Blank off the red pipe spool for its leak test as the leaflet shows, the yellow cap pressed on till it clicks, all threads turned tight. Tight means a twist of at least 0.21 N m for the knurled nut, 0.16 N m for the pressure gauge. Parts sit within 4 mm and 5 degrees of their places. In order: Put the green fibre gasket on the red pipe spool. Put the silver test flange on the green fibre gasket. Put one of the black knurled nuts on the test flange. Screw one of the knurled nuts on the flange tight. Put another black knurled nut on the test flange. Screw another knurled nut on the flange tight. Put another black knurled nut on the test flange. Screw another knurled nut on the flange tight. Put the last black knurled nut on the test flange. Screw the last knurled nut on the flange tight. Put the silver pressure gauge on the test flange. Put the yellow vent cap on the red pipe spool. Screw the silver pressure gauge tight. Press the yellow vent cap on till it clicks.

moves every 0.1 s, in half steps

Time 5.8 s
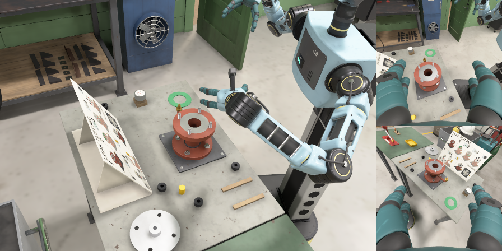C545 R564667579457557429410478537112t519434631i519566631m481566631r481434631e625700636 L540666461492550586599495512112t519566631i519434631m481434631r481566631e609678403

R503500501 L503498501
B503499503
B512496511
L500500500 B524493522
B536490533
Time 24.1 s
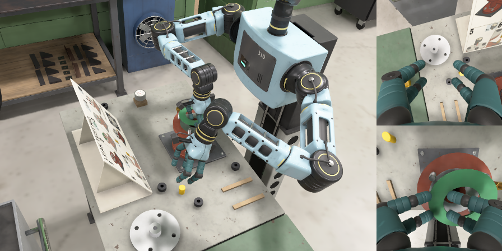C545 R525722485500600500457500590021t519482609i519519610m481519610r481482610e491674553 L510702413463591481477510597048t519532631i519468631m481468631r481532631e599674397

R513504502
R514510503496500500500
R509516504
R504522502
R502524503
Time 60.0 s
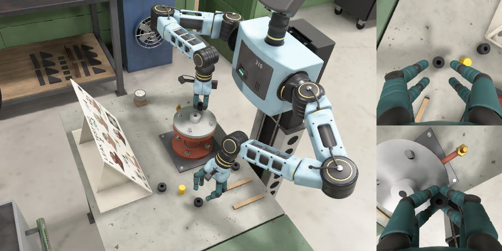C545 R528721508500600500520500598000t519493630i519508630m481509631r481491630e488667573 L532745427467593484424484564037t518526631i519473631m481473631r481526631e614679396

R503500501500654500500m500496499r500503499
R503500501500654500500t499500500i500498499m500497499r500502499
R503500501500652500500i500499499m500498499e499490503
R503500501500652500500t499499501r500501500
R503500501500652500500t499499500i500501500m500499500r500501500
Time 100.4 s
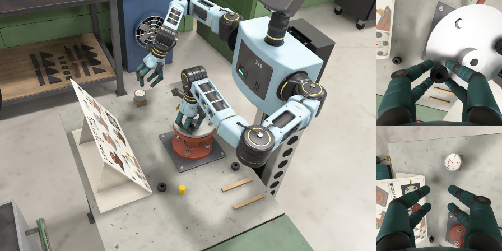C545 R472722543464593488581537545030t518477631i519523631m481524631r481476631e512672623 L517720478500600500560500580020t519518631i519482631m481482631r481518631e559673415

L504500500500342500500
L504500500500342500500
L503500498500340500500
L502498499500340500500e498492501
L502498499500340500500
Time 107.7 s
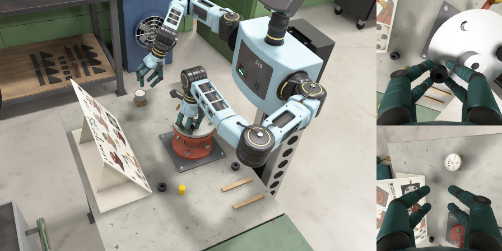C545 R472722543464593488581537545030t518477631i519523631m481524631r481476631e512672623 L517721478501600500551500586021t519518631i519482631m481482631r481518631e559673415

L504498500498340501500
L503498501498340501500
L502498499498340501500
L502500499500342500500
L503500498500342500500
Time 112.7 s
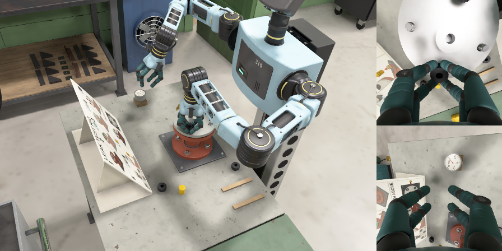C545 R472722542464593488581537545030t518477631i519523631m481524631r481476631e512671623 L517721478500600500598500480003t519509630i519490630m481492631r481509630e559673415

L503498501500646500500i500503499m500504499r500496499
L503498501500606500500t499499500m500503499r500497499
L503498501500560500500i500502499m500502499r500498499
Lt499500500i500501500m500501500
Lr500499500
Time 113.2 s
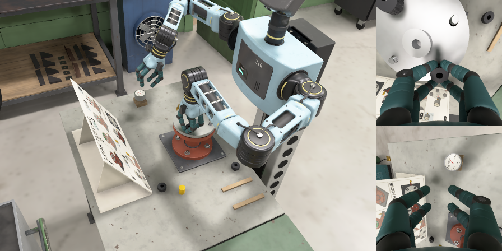C545 R472722543464593488581537545030t518477631i519523631m481524631r481476631e513671623 L517721478500600500563500423003t519509631i519490630m481492631r481509631e559673415

Li500499500m500500499
Lr500499500
L504498500500496500500t499501500m500499500r500500499
L503498501500490500500t499504500i500497500m500496500r500503500
L503498501500462500500t499507500i500494500m500492500r500507500
L503498501500416500500t500508501i500493501m500491501r500508501
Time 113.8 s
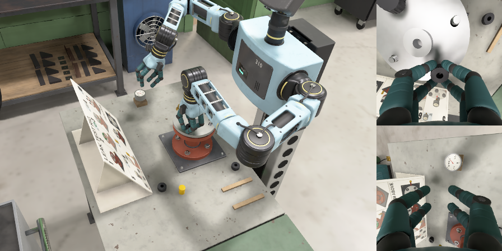C545 R472722543464593488581537545030t518477631i519523631m481524631r481476631e513671623 L517721478501600500568499426009t519512631i519487631m481489631r481511631e559673415

L504500500500376500500t500507500m500492500r500508500
L504500500500352500500t500504500m500496500r500506500
L503500498501344502500t500501500i500499500m500499500r500503500
L502498499499342503500r500500501
L503500498500340500500t500499500r500499500e500496500
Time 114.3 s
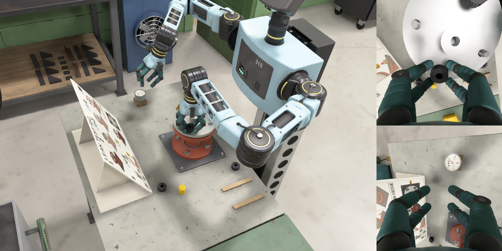C545 R472722543464593488581537545030t518477631i519523631m481524631r481476631e512671623 L517721478500600500600500503020t519519631i519482631m481482631r481519631e559674415

L503500498500340500500
L503500498500340500500
L502498499500342500500
L503498501500342500500
L503498501500342500500
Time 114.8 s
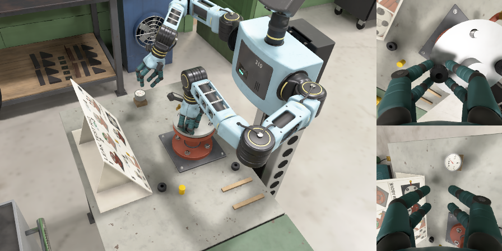C545 R472722543464593488581537545030t518477631i519523631m481524631r481476631e512672623 L517721478500600500531500595020t519518631i519482631m481482631r481518631e559673415

L504500500498340501500
L503500498498340501500
L503500498500340500500
L502498499500340500500
L503498501500342500500
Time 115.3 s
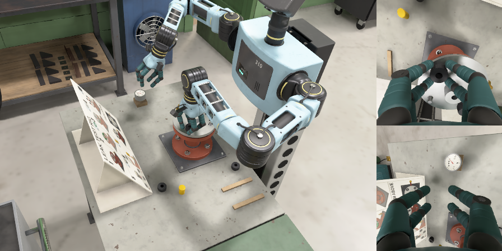C545 R472722543464593488581537545030t518477631i519523631m481524631r481476631e512672623 L517721478500600500427500569020t519518631i519482631m481482631r481518631e559674415

L503498501500342500500e498492501
L503500501500342500500
L503500498500340500500
L503498498500340500500
L503498498500340500500
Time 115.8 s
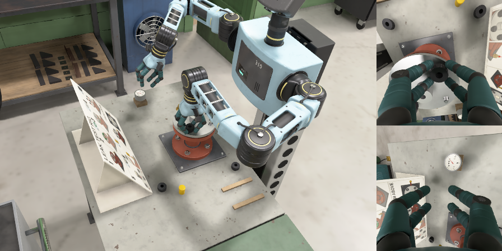C545 R472722543464593488581537545030t518477631i519523631m481524631r481476631e512672623 L517721478500600500406500465020t519518631i519482631m481482631r481518631e560673415

L502498499500342500500
L503500501500342500500
L503500501500340500500
L504500500500340500500
L503500498500368500500
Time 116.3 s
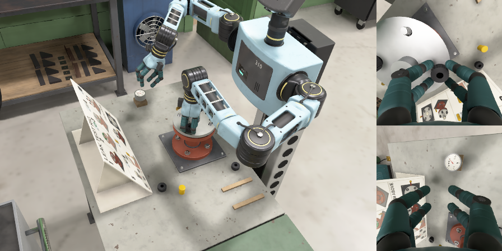C545 R472722543464593488581537545030t518477631i519523631m481524631r481476631e512672623 L517721478500600500491500400020t519518631i519482631m481482631r481518631e559673415

L503498498502416499500
hold
hold
hold
hold
L502500499500504500500t500495500i500505500m500505500r500495500
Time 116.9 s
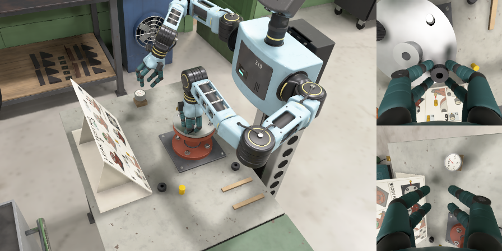C545 R472722543464593488581537545030t518477631i519523631m481524631r481476631e512672623 L517721478500600500528500404020t519518631i519482631m481482631r481518631e559673415

L502500499500512500500
L502500499500530500500t500495500i500505500
L504500500500552500500t500496500i500505500m500505500r500495500
L504500500500588500500t500497499i500504499m500504499r500496499
L503500501501620502500t500495497i500510495m500508496r500491496
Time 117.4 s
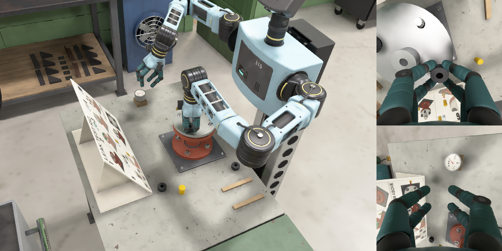C545 R472722543464593488581537545030t518477631i519523631m481524631r481476631e512672623 L517721478501600500502500400008t519511631i519488631m481489631r481513631e559674415

L502500499501642502500t500490496i500516493m500514494r500484493
L502498499501650502500t500490496i500516493m500514494r500484493
L502498499498654501500t499490496i500515493m500514493r500485493
L502498499498654501500i500515493m500513494
L502498499498654501500
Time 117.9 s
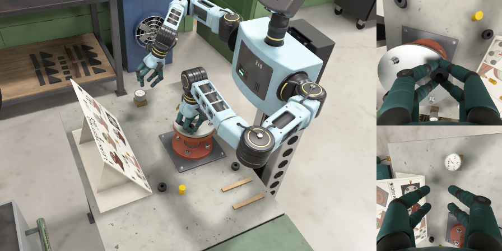C545 R472722543464593488581537545030t518477631i519523631m481524631r481476631e512672623 L517722478500600500422500438000t519507629i519492630m481493629r481508629e559674415

L502498499500654500500
L502498499500654500500
L502498499500654500500
L502498499501654502500
L503498501501654502500
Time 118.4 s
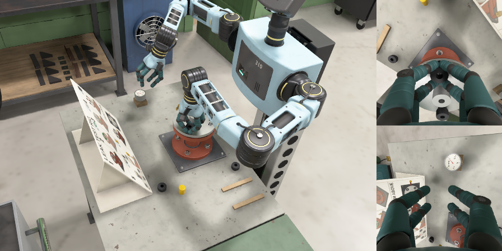C545 R472722543464593488581537545030t518477631i519523631m481524631r481476631e512672623 L517722478501600499408501540000t519507629i519492630m481493629r481508629e559674415

L503498501501654502500
L503498501500654500500
L503498501500654500500
L503498501500656500500
L503498501500656500500e500492500
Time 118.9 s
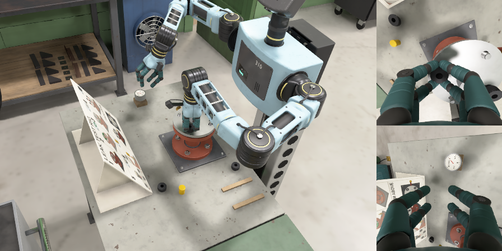C545 R472722542464593488581537545030t518477631i519523631m481524631r481476631e512672623 L517722478500600500503500600000t519507629i519492630m481493629r481508629e559674415

L503498501500654500500
L503498501500654500500
L503498501500654500500
L503498501500654500500
L503498501500654500500
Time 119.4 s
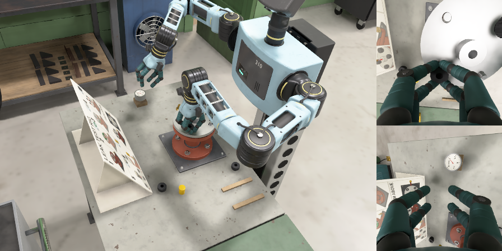C545 R472722542464593488581537545030t518477631i519523631m481524631r481476631e512671623 L517722478500600500590500544000t519507629i519492630m481493629r481508629e560673415

L503498501500654500500
L503498501499654498500
L503498501499654498500
L503498501499646498500
L503498501500606500500
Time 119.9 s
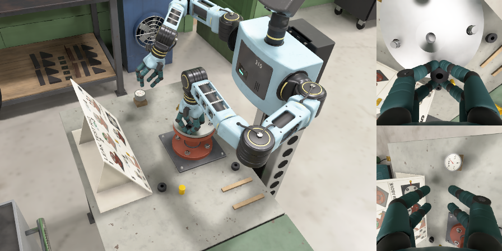C545 R472722543464593488581537545030t518477631i519523631m481524631r481476631e513671623 L517722478500600500587500451000t519507629i519492630m481493629r481508629e559673415

L503498501500560500500
hold
Lt499496499i500509497m500507497r500492497
hold
Lt499495498i500510496m500508497r500491496
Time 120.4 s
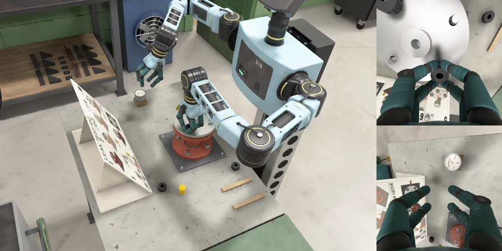C545 R472722543464593488581537545030t518477631i519523631m481524631r481476631e513671623 L517722478500600500564500423000t519508630i519492630m481493629r481509630e559673415

L504498500500496500500t499496498i500508496m500506497r500492496
L504498500500490500500t499501500i500501499m500500499r500499499
L504498500500462500500t499508501i500493500m500492501r500506501
L504498500500416500500t499509501i500490501m500490501r500509501
L504498500501376502500t499509501i500490501m500490502r500510501
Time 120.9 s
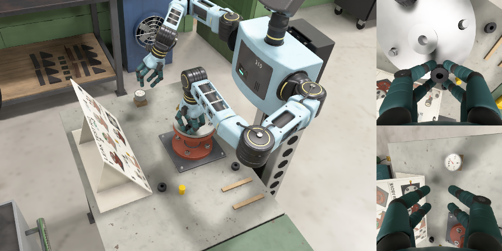C545 R472722543464593488581537545030t518477631i519523631m481524631r481476631e513671623 L517722478501600500582499443014t518515631i519486630m481486630r481514630e559673415

L503500501501352502500i500491501m500492501r500508501
L502500499500344500500t500502500i500497500m500497500
L502500499500342500500r500501500
L502498499500342500500t500499500i500502500m500501500r500499500
L503498498500342500500
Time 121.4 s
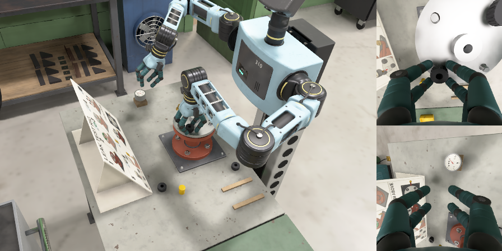C545 R472722543464593488581537545030t518477631i519523631m481524631r481476631e512671623 L517722478500600500593500536022t518518631i519481631m481481631r481519631e559674415

L503498498500340500500e500494500
L503500498500340500500r500499500
L502500499498340501500
L503500501498342501500
L503498501498342501500
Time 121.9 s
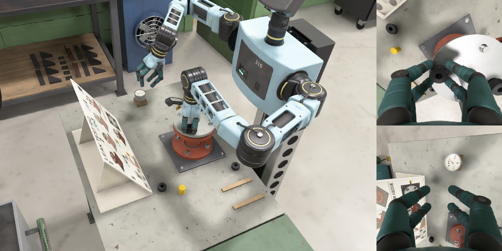C545 R472722543464593488581537545030t518477631i519523631m481524631r481476631e512671623 L517722478500600500497500600019t518518631i519482631m481482631r481518631e559673415

L504498500500342500500
L503498498500340500500
L503500498500340500500
L502500499498340501500
L503500501498342501500
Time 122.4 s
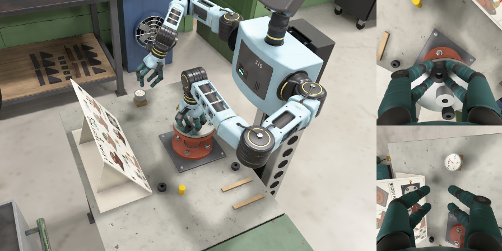C545 R472722543464593488581537545030t518477631i519523631m481524631r481476631e512671623 L517722478500600500409500541019t518518631i519482631m481482631r481518631e559674415

L503500501500342500500
L504498500500342500500
L503498498500342500500
L503498498500342500500
L502500499500340500500e500498500
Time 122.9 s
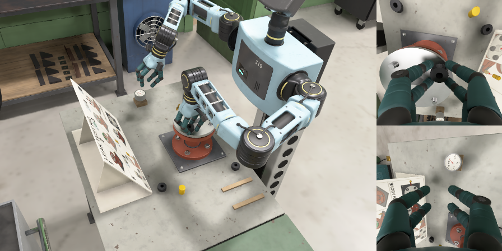C545 R472722543464593488581537545030t518477631i519523631m481524631r481476631e512671623 L517722478500600500423500436019t518518631i519482631m481482631r481518631e559674415

L502500499500340500500
L502500499500340500500
L503500501500342500500
L504498500500368500500
L504498500500416500500
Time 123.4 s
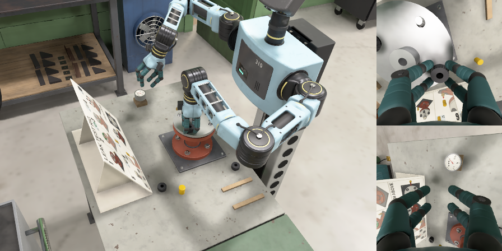C545 R472722543464593488581537545030t518477631i519523631m481524631r481476631e512671623 L517722478500600500518500402019t518518631i519482631m481482631r481518631e559674415

hold
hold
L502500499
hold
Lt500495500i500505500m500505500r500495500
L503500498500504500500
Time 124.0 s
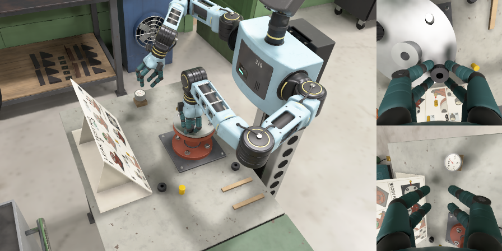C545 R472722543464593488581537545030t518477631i519523631m481524631r481476631e512671623 L517722478500600500527500404015t518515631i519484631m481484631r481516631e559674415

L503500498500512500500t500495500i500505500
L504498500500530500500t500496500i500505500m500505500r500495500
L503498501501552502500t500497499i500504499m500503499r500496499
L503498501501588502500t500495497i500509496m500508496r500491496
L502500499500620500500t500491496i500514494m500513495r500486494
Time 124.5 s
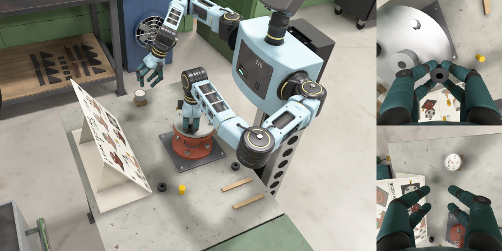C545 R472722543464593488581537545030t518477631i519523631m481524631r481476631e512671623 L517722478500600500494500400004t519510630i519490630m481490630r481511630e559674415

L502500499500642500500t500491497i500514494m500513495r500485494
L502498499500650500500t500491497i500514494m500513495r500486494
L502498499500654500500t500491496i500515493m500514493r500485493
L502498499501654502500
L502498499499654503500i500514494m500512494r500487494
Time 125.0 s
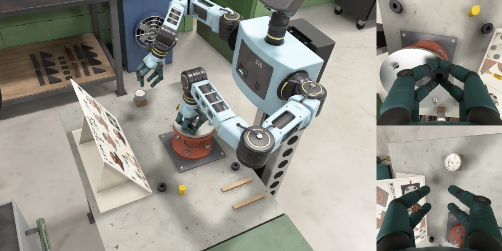C545 R472722543464593488581537545030t518477631i519523631m481524631r481476631e512671623 L517722478501600500415501447000t520507629i519492630m481493629r481508629e559674415

L502498499501654502500t499493497i500513494
L502498499498654501500
L502498499500654500500
L502498499500654500500t499494498i500513494m500511495r500488495
L502498499500654500500i500512495m500510496r500489495
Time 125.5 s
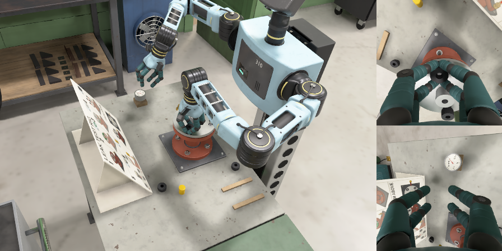C545 R472722543464593488581537545030t518477631i519523631m481524631r481476631e512671623 L517722478501600500419500558000t520506629i519491630m481493629r481508630e559674415

L502498499501656502500t499495498m500509496
L502498499501656502500t499496498i500510496m500508497r500490496
L502498499501656502500t499497499i500509497m500506498r500493497
L502498499500654500500t499498500i500507498m500504499r500494498
L500498500500654500500t499500500i500505498m500502499r500496498
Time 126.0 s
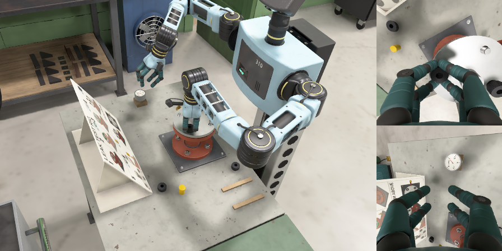C545 R472722542464593488581537545030t518477631i519523631m481524631r481476631e512671623 L517722478500600500514500599000t520505629i519490631m481495629r481510631e560674415

L501498502500650500500t499501500i500504498m500500499r500497499
L502500499500496500500t498504501i500505498m500496501r500497499
L501498502r500496499
hold
hold
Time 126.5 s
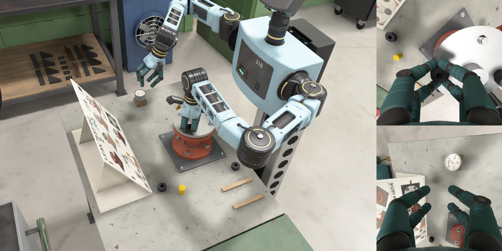C545 R472722543464593488581537545030t518477631i519523631m481524631r481476631e512671623 L518722478500600500523500597000t521505629i519489631m481497628r481510631e560674415

hold
L501498502500510500500i500504499m500496502
L501498502500522500500m500495502r500498499
L501498502500532500500t497503502i500503499
L501498502500536500500t497504502m500494502r500499499
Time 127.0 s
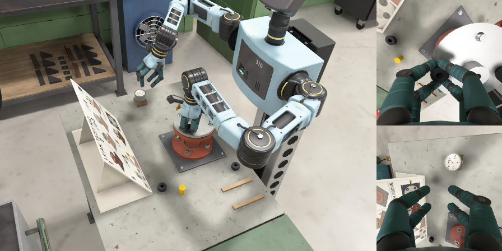C545 R472722542464593488581537545030t518477631i519523631m481524631r481476631e512671623 L518722478500600500531500595000t522504629i519488632m481497628r481511631e560674415

L501498502500538500500i500503499
L501498502500538500500
L501498502500528500500m500492503
hold
hold
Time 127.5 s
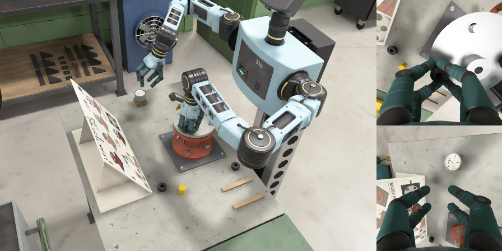C545 R472722542464593488581537545030t518477631i519523631m481524631r481476631e512671623 L518722478500600500550500587000t522502628i519486632m481500627r481512631e560674415

hold
hold
L503500501500500500500m500490504
hold
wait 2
L503500501500500500500
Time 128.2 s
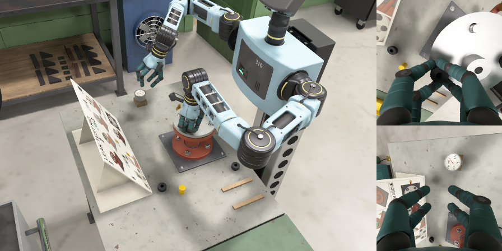C545 R472722543464593488581537545030t518477631i519523631m481524631r481476631e512671623 L518722478500600500549500587000t522502628i519486632m481500627r481512631e560674414

hold
hold
hold
L501498502500490500500t498507503i500504499r500498500
L501494502500476500500t498511503i500500499m500486504r500501500
L501474502500476500500t498517503i500494499m500481504r500507500
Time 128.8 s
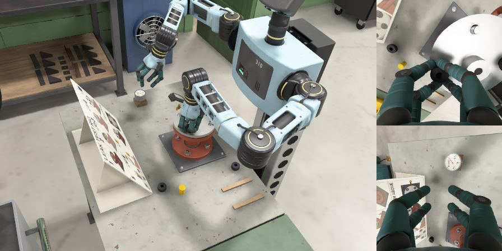C545 R472722542464593488581537545030t518477631i519523631m481524631r481476631e512671623 L518722478500600500544500590001t523503629i519486632m481499628r481513631e560674414

L500452500500480500500t497519503i500491499m500478504r500510500
L493432485501468506500t498515501i500492499m500481502r500510500
L489430471502446515500t498507500
L485448453506420525500m500496500
L483474442509402530500i500499500
